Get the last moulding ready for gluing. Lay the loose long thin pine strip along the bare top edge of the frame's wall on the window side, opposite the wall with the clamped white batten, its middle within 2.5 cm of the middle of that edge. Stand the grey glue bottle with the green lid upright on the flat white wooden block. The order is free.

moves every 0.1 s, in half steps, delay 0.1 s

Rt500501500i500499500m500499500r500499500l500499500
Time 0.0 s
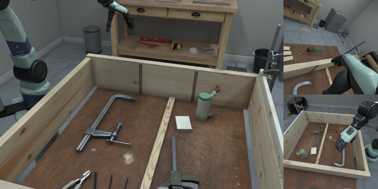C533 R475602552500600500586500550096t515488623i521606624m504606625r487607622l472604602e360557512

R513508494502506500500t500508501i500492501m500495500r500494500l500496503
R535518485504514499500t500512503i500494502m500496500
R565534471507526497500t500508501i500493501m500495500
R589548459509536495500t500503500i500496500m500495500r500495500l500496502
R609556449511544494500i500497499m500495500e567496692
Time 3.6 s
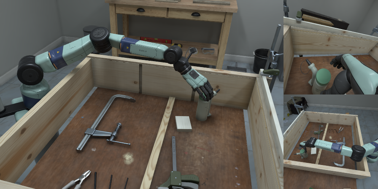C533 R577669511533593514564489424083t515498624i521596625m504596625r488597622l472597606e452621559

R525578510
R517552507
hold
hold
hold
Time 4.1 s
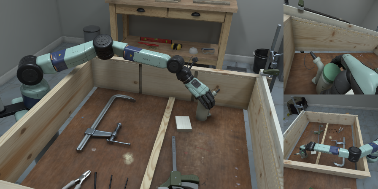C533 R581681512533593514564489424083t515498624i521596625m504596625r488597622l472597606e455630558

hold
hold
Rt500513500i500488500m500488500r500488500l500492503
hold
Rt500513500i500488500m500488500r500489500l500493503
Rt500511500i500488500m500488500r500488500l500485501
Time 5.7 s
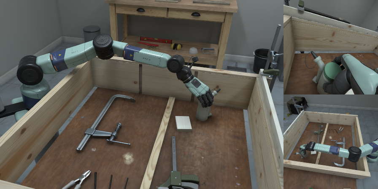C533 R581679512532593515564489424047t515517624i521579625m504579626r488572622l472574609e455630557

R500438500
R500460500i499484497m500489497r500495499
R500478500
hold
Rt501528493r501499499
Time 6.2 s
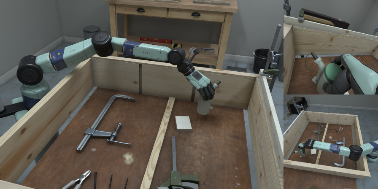C533 R581670512533593514564489424047t516516624i521577625m503578626r487571622l472573609e454625556

hold
R500498500
R491498495t500528493r500497500e497498510
R472498484
R446498468
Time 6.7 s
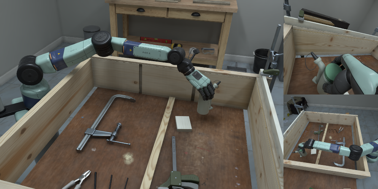C533 R581670512533593515564489424046t516516624i521577625m503578626r487571621l472573609e454625556

R420500452
R401500443
R388504435e451414529
R393512442
R410526450
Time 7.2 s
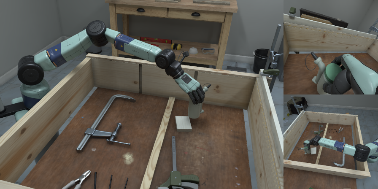C533 R565670503533593515564489424046t515516624i521577625m503578626r487571622l472573609e448614562

R436536466
R462540480
R481532491
R493520495
hold
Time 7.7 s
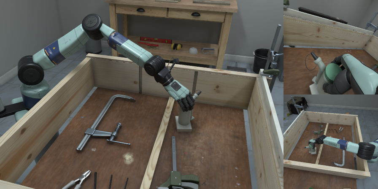C533 R555676498533593515564489424046t515516624i521577625m503578626r487571622l472573609e444606563

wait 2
Rt499521496i500488498m501492498r501499500
R500502500t499507499i500496499m500497499r500499500
Rt500499500i500501500m500501500r500501500l500501500
Rt500497500i500503500m500503500r500503500l500504500
Rt500495500i500505500m500505500r500506500l500506500
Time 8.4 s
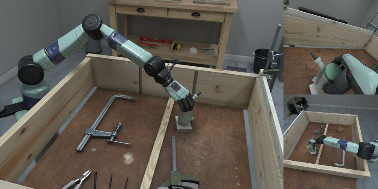C533 R555676497533593515564489424049t516515624i521578625m503579625r487572622l472574609e444606563

Rt499483500i500517500m500517500r500517501l501517499
Rt499485500i500517500m500515500r500517500l501516499
Rt500490500i500510500m500509500r500516499
R498496500
R492476497i500498500l499503499
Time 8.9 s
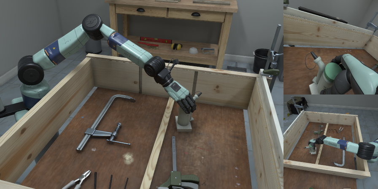C533 R555676497533593515564489424081t515499625i521596626m503595626r487590622l473593608e444606563

R483452491t500501500
R467426477498496502500
R451414462495490505500e464434481
R440434439491480509500e466428455
R435468422488470512500e474430431
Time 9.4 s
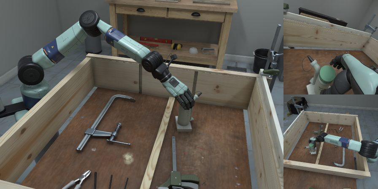C533 R551668495532594514565489425079t515500625i521594626m503595626r487594621l472595607e440600562

R433504407484464516500
R433522403483460518500
R434532401481458517500
R434536401481458517500
R432540401481458517500
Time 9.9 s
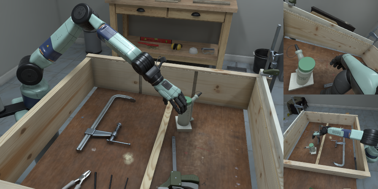C533 R539666479520597511581490442079t515500625i521594626m503595626r487594621l472595607e437589547

R432546399481458517500e501490409
R432554399481460517500
R435564404484464516500
R445562419488472512500
R458554439493482507500
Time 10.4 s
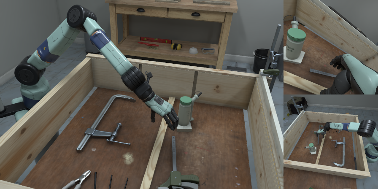C533 R525677458506600501595495468079t515500625i521594626m503595626r487594621l472595607e437587527

R473536462495490503500
hold
hold
hold
hold
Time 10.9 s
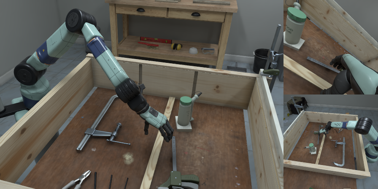C533 R520682452504600499597496474079t515500625i521594626m503595626r487594621l472595607e437588522

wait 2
Rt500499500i500502500m501500500r500499500
Rt500495500i501506500m501503500r500483498l501492503
Rt500491499i502508500m502508500r501455481l504466501
Rt500490499i502507500m502510500r503448456l507445480
Rt500493499i502506499m502509500r503465450l506453455
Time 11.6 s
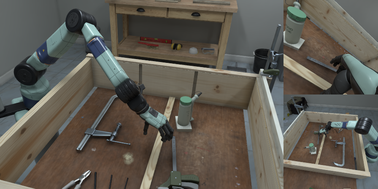C533 R520682452504600499597496474092t515493624i522601626m505600626r487563613l474574611e437588522

Rt500496499r502488467l503478453
hold
Rr500500498l500503492
Rr500500498l500501497
Rr500500498l500500498
Rr500500498
Rr500500498
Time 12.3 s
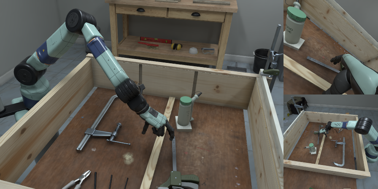C533 R520682452504600499597496474096t515488623i524606624m506606626r490540568l479539560e437588522

R500504500t500505501i500492501m500494499r500500498
R500520500t500512501i500485501m500488499
R500544500t500512501i500486500
R500574500t500513500i500489500m500488500
R500596500t500513500i500495500m500487500e526538476
R500598500t500506500i500494500
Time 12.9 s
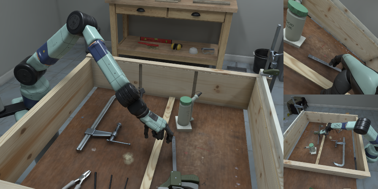C533 R520689452504600499597496474073t515503624i524589625m506592625r490540567l479539559e439590521

R500592502t500506500i500495500m500495500
R500570500t500504500i500498500
R500554500t500513499i500495500m500496499r500501498l500500499
R500532500t500503500i500498500m500498500r500501499l501500500
Rt500498500i500499500m500499500
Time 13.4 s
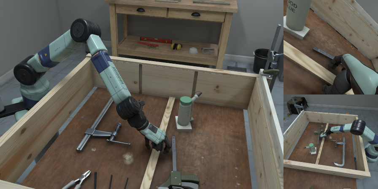C533 R520704452504600499597496474052t515515624i524582625m506582625r490540566l478539559e443596516

Rm500501501l500500501
Rt499494501
Rt499494501i500501500
Rt499493501
Rt499503501i500494500m500494500
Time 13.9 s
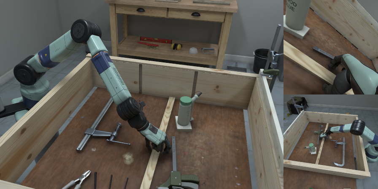C533 R520704452503600499596497474053t516515624i524583625m506583625r490541566l478539560e443597516

Rt499510500i500488500m500488500
Rt499510500i500488500m500488500
Rt499511500i500488500m500488500
Rt499511500i500495500m500495500
Rt499512499i500495500m500499500
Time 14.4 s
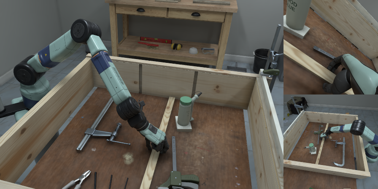C533 R520703452503600500597497474036t516517625i524569626m506569626r490541566l478539560e443597516

R502512500t499508498m500497499
Rt501521495i499491498m500491497r500500498l501500498
Rt502532489i498486495m499485494r500500497l501500497
Rt503539486i497483494m499484493
R502506500r500500497l501500497
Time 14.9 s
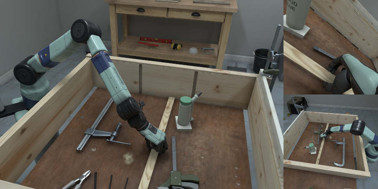C533 R520704452503600500597497474029t516521624i524564625m506565624r490541564l479539558e443597516

R502484500500498498500t503539486i498483494m499484493r500500497
R502454498t503537486l501500498
R502412498505500497500t503534488i499484495m500485494r500500497l500500498
R501374496509500495500t503531490i498486495m500487495l500500498
R500354498511500496500t502528492i498487496m500488495r500501497l500500498e462448523
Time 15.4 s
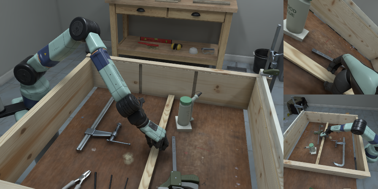C533 R520697452504600500597497475028t515522624i524565625m506565625r490540560l479539554e442595517

R499350496513500496500t502525493i498488496m499488496l500501498
R500368498510500498500t502523494i499489497m499489496r500501498
R498396498510500499500t502522494i499490497m500490496
R498434498t502521495m500490496r499501499l500501499
hold
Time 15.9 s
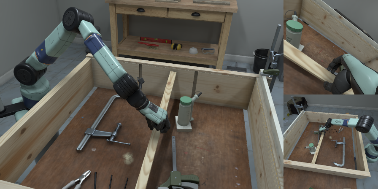C533 R520673452506600507597496474029t515522624i524565625m506565625r490541557l479540552e435586520

Rt501523494i498489497m499489496l500501499
R500494500t502525494r500501499
Rt502525493
Rt502526493i499488496m499488495r500501499
R496496501t502525493
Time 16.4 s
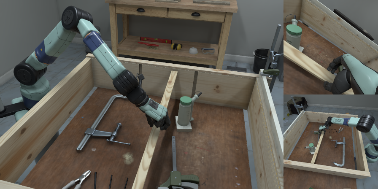C533 R520670452506599509597497474028t515522624i523565625m506565625r490542556l478542551e434585520

R477482507t502524493
R452466513
R420444521
R395430527
R376422532e396416545
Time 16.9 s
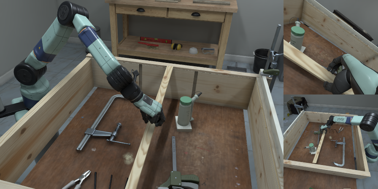C533 R513665454506599508597496474028t515522624i524565625m506565625r490543556l478542551e430580522

R365424537
R359432540500500500500t502526493
R352440541
R348450542500500502500
R346458542
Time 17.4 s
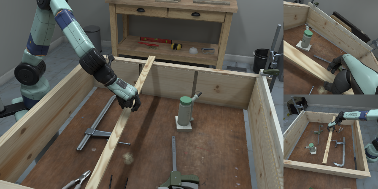C533 R488652460507599508596496474028t515522624i524565625m506565625r490543556l478542551e408565530

R346462544498500502500
R346464544
R346466544498498502500
R346468544t502525493
R346470542
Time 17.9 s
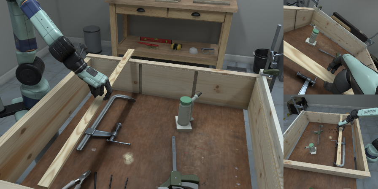C533 R459645469506600507597496474028t515522624i524565625m506565625r490543556l478542551e372555531

R344472542
R344476542498500502500
R342480541
R342486541
R340494541e361584603
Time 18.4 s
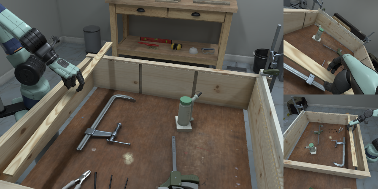C533 R431640477506600506597496475028t515522624i524565625m506565625r490543556l478542551e329563530

R342500541e381590618
R348510540
R380530531497500504500e433574599
R416550522e472542577
R454564509e501512545
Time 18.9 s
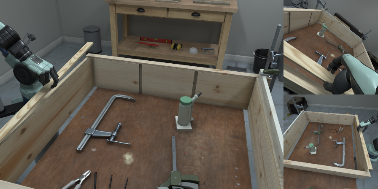C533 R404642484506600505597495475028t515522624i524565625m506565625r490543556l478542551e305579549

R477564503e512496518
R489554494498500502500e512490500
R494542489496500501500
R496534489494500501500
R499528494493500503500
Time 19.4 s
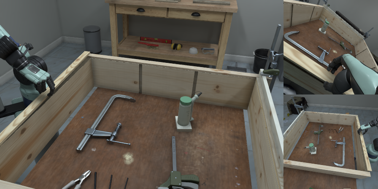C533 R399653484505600504597496475028t515522624i524565625m506565625r490543556l478542551e306580554

R500520498494500501500
hold
hold
hold
hold
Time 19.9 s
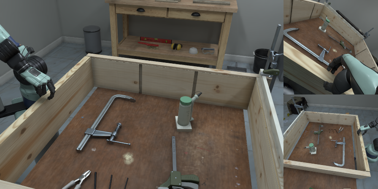C533 R399656483504600501597496475029t515521625i523565625m506565625r490543556l478542551e306580553

R500502500t502519496i498491498m500491497
Rt500507499i499497499m500497499
Rt500499500i500501500m500501500
Rt500497500i501503500m500503500
Rt500495500i501505500m500505500
Rt500485500i500519500m500519500r500498504l500499504
Ri500519500m500519500r500499504l500499503
Rt500491500r500498507l501498506
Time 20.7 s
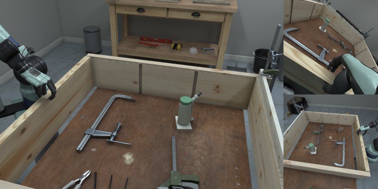C533 R399656483504600501597496475051t515511625i524577626m506577625r490542558l478541553e306580553

Rt500498500m500505500l500500503
Rr500500504l500500503
R500494500r500500502l500500502
R500472500r500500502
R504440499r500500502
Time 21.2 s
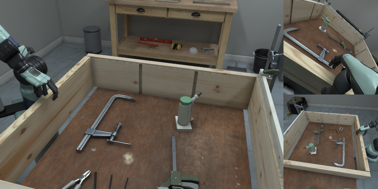C533 R399656483504600501597496475065t515506625i524587625m506587625r490541564l478540558e306580553

R515404496r500500502l501500501
R527382492
R534384491
R533404493l500499501
R525438496
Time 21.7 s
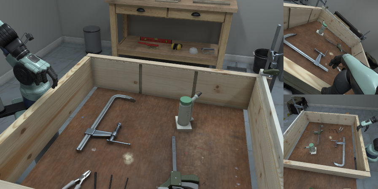C533 R403638482504600500597496475065t515506625i524587625m506587625r490541566l479540559e307580555

R514466498
hold
hold
hold
hold
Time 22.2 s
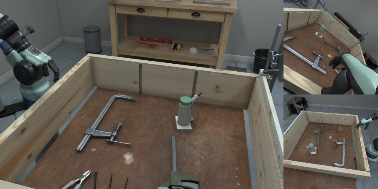C533 R405632482504600501597496475065t515506625i524587625m506587625r490541566l478539560e309578553

hold
hold
hold
hold
hold
